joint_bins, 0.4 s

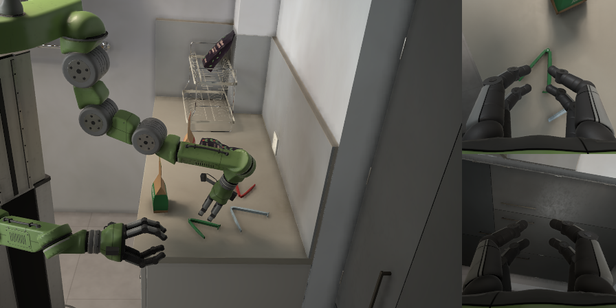R joints -2 -14 3 116 78 -49 -59, 540 -28 270, 77 63 -7, -6 18 98, 35, tips 18 -25 147, 18 25 147, -18 25 147, -18 -25 146. L joints 23 11 51 25 50 -143 -41, 440 376 85, -41 -6 -91, -26 96 6, 26, tips 18 21 147, 18 -21 146, -18 -21 146, -18 21 146. Torso joints 843. Base. Camera 1119 -798 1086, -40 77 -49, 86 50 9

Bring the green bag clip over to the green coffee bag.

128 128 128 128 128 128 128 70 128 128 128 128 128 128 128 128 128 128 128 128 137 175 84 107 125 135 112 53 128 128 128 128 128 128 128 128 128 128 128 128 128 128 128 128
